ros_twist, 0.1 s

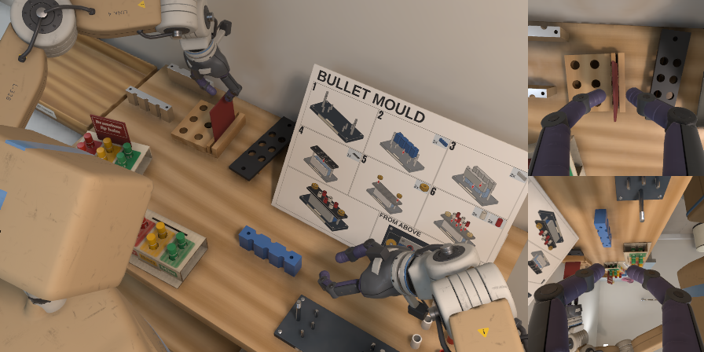R 380 -141 174, -6 74 -67, -100 -7 0, 24, tips 0 -21 146, 0 20 147. L 551 308 137, 27 7 -96, 25 -97 0, 22, tips 0 19 146, 0 -19 147. Base. Camera -34 -427 1009, 44 46 -77, 70 -71 -3

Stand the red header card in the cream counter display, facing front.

right_twist: {linear: {x: 0.000, y: 0.000, z: 0.000}, angular: {x: 0.00, y: 0.00, z: 0.00}}
right_gripper: {position: 0.024}
right_thumb: {thumb_x: 0.000, thumb_y: 0.000, thumb_z: 0.000}
right_index: {index_x: 0.000, index_y: 0.000, index_z: 0.000}
left_twist: {linear: {x: 0.001, y: 0.019, z: -0.079}, angular: {x: 0.00, y: 0.00, z: 0.00}}
left_gripper: {position: 0.022}
left_thumb: {thumb_x: 0.000, thumb_y: 0.000, thumb_z: 0.000}
left_index: {index_x: 0.000, index_y: 0.000, index_z: 0.000}
cmd_vel: {linear: {x: 0.000, y: 0.000}, angular: {z: 0.00}}
